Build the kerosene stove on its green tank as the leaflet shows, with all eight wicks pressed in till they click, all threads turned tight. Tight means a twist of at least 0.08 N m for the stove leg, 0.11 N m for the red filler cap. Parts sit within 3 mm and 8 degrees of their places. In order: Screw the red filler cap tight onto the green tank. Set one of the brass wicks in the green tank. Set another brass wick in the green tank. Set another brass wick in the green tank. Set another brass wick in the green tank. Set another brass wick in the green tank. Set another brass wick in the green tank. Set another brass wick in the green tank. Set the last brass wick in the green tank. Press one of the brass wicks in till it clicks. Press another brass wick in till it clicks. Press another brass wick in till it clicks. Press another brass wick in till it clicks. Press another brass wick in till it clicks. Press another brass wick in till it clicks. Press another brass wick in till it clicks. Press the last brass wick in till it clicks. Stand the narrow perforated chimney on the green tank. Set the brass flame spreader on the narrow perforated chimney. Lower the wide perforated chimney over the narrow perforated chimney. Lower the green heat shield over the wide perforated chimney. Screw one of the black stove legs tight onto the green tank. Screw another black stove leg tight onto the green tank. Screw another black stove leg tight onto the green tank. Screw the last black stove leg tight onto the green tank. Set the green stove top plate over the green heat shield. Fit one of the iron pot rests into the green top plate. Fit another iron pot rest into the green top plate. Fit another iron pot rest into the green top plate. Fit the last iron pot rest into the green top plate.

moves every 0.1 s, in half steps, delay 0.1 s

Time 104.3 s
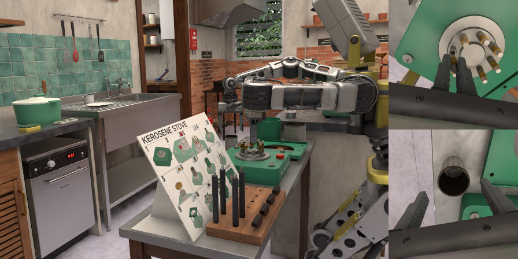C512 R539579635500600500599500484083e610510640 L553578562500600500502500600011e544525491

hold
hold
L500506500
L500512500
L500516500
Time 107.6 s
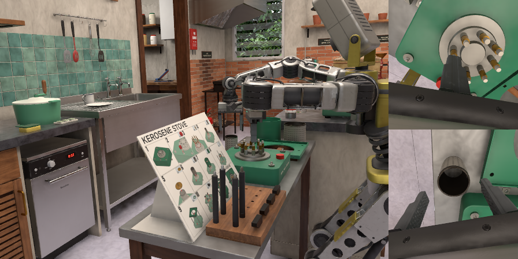C512 R539579635500600500599500484083e610510640 L554577562500600500502500600000e544525490

L500518500
L500530500
L500532500
L500540500
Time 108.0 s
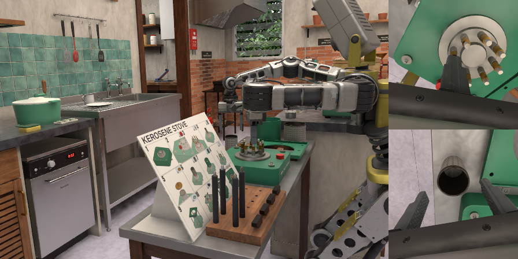C512 R540579635500600500599500484083e610509640 L554579562499600501502499600000e544526490

hold
L500530500
L500506500
L500490500
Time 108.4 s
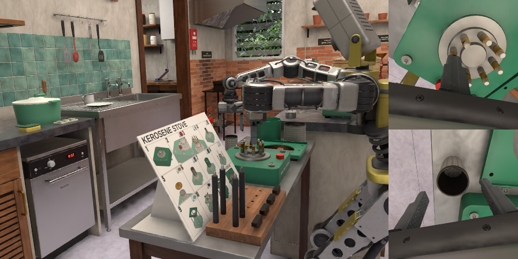C512 R540579635500600500599500484083e610510640 L554579562499600501502499600000e544526490

L499488502
hold
L500498500
hold
L509498503
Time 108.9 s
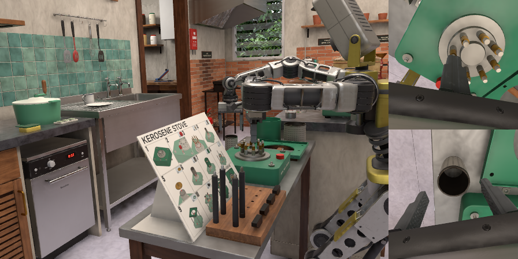C512 R539579635500600500599500484083e610510640 L554577562500600500502500600000e544525491

L536500513
L547506517e499494527
L530518511
L508526503
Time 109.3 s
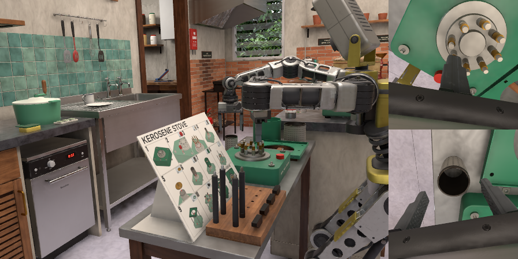C512 R540579635500600500599500484083e610509640 L560577564500600500502500600000e544525494

L501532498
L501540498
hold
L501530498
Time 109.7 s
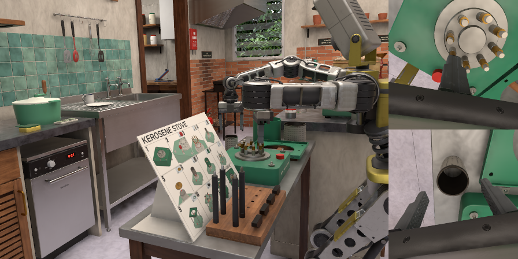C512 R540579635500600500599500484083e610509640 L561579565498600501502499600000e544525494

L501506498
L506490508
L518488534
L522496546500500500500
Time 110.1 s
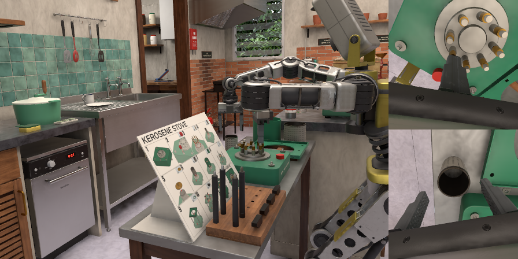C512 R539580635500600500599500484083e610510640 L561578565500600500502500600000e544525495

L513516528
L502528507
L499532497
L499540497
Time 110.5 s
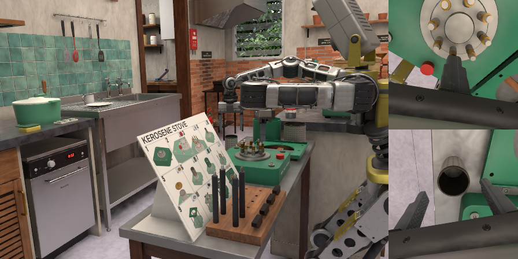C512 R540579635500600500599500484083e610509640 L564579572500600500502500600000e544526502

hold
L499532497
L499506497e501496503
L495490509e501488509
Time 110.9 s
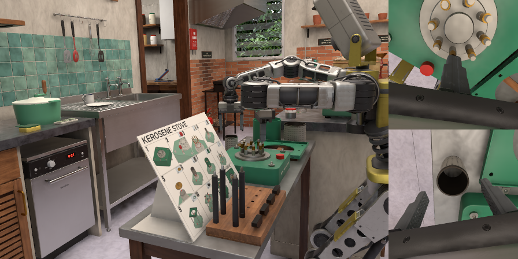C512 R540579635500600500599500484083e610509640 L564579572499600501502499600000e544526502

L485488535e503492529
R500498500 L484496545e505494540
L490516528
L497526508
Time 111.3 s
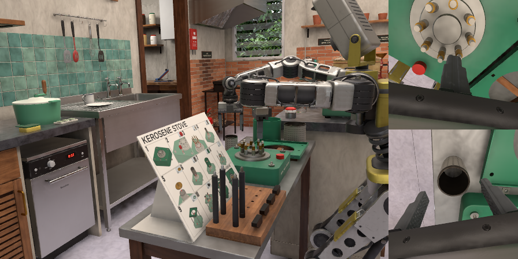C512 R540579635500600500599500484083e610510640 L562578578500600500502500600000e545524508

L501534498
L500542500
hold
L498530499
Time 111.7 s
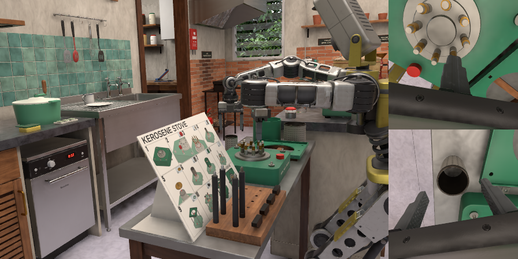C512 R540579635500600500599500484083e610509640 L562579579499600501502499600000e545525509

L498506499
L490490505
L464488517
L457496521
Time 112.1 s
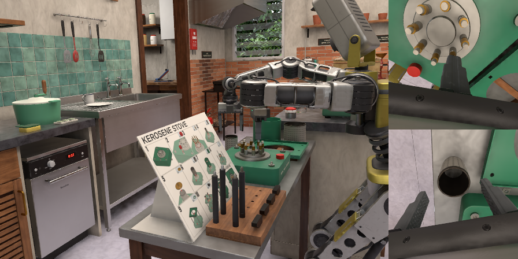C512 R539580635500600500599500484083e610510640 L561578579500600500502500600000e545525509

L473516511
L492528504
L500532500
L500540500
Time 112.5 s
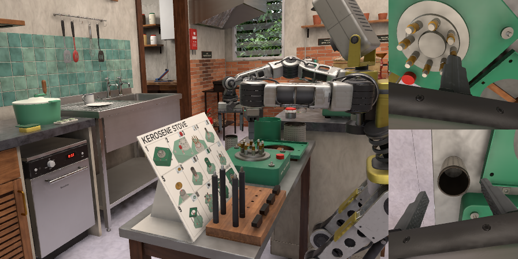C512 R540579635500600500599500484083e610510640 L555579582500600500502500600000e545526511

hold
L500530500
L500506500
L489490496
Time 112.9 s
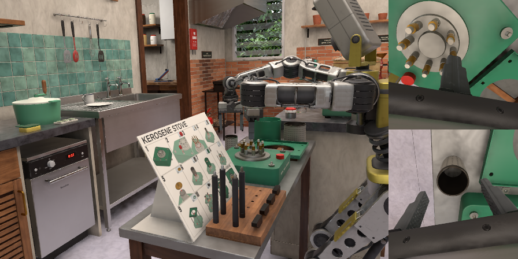C512 R540579635500600500599500484083e610510640 L555579582499600500502500600000e545526511

L464488487e498486482
L455496482e497494480
L472514490e498508489
L491528497e499514497
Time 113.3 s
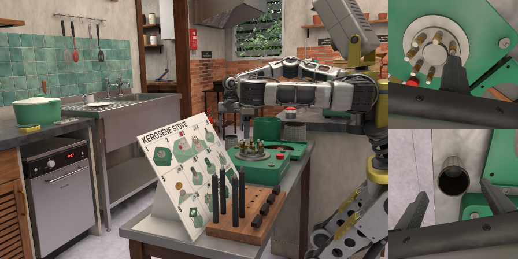C512 R539579635500600500599500484083e610509640 L549577580500600500502500600000e545525508

L500532500e499516502
L500540500e500518500
Le500518500
L501530498
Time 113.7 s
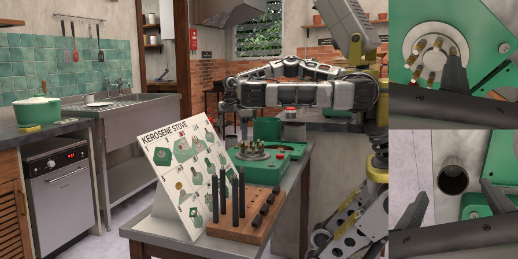C512 R540579635500600500599500484083e609509640 L548579580499600501502499600000e545525507

L501506498
L495490490
L483488464
L480496455
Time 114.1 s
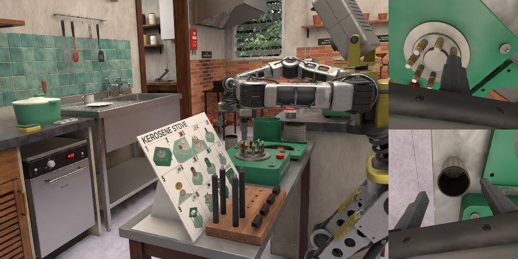C512 R539580635500600500599500484083e610510640 L547578579500600500502500600000e545525507

L487516472
L496528492
L500532500
L500540500e501510504
